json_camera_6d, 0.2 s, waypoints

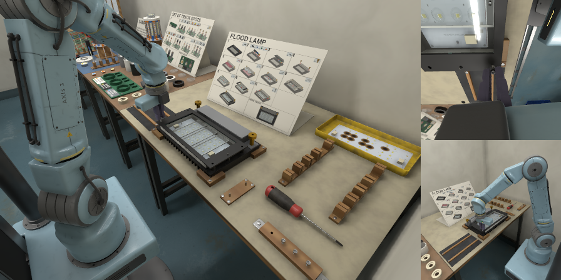R -175 -89 817, 3 79 61, -64 48 -60, 8. Base. Camera 499, -3 -79 -61
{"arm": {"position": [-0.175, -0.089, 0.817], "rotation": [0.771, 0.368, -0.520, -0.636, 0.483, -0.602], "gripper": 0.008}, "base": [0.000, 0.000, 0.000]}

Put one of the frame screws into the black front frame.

{"arm": {"position": [-0.174, -0.090, 0.818], "rotation": [0.771, 0.367, -0.520, -0.636, 0.483, -0.602], "gripper": 0.000}, "base": [0.000, 0.000, 0.000]}
